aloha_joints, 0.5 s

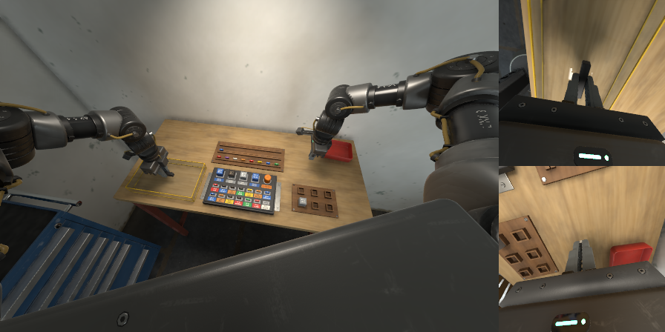R joints 95 50 -123 102 -60 -7 -107, 493 -399 63, 6 -4 -100, 92 -39 7, 4. L joints 91 22 -126 78 -55 8 35, 583 249 35, 0 0 -100, 92 -39 0, 13. Torso joints 885. Base. Head -14 56. Camera 119 -17 659, 54 -14 -83, -24 -97 0
[1.590, 0.381, -2.207, 1.357, -0.956, 0.142, 0.610, 0.12, 1.651, 0.869, -2.148, 1.774, -1.048, -0.121, -1.860, 0.04, 0.885, 0.000, 0.000, 0.000, -0.245, 0.976]

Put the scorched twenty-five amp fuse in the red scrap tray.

[1.589, 0.381, -2.208, 1.355, -0.955, 0.142, 0.609, 0.00, 1.597, 0.894, -2.149, 1.322, -0.978, 0.055, -2.266, 0.00, 0.886, 0.000, 0.000, 0.000, -0.244, 0.976]
